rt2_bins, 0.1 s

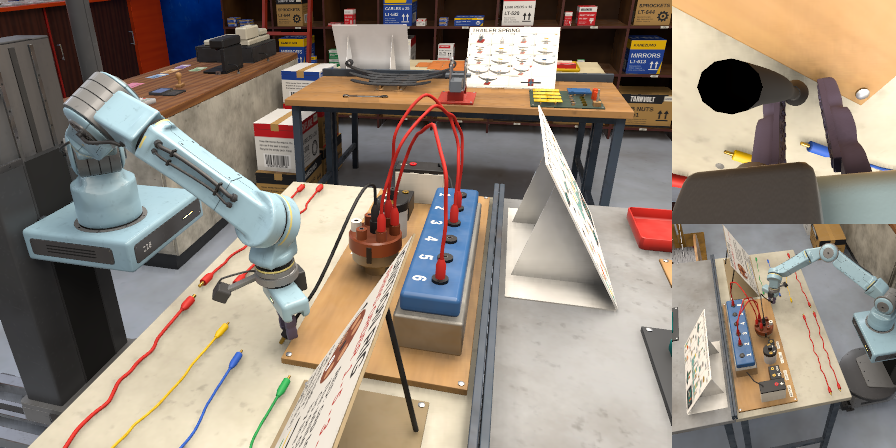R 628 -297 33, 6 4 -100, 68 -74 1, 22. Base. Camera 943 -998 575, -27 86 -43, 96 29 -3

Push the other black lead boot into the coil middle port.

0 128 128 128 128 128 128 254 128 128 128
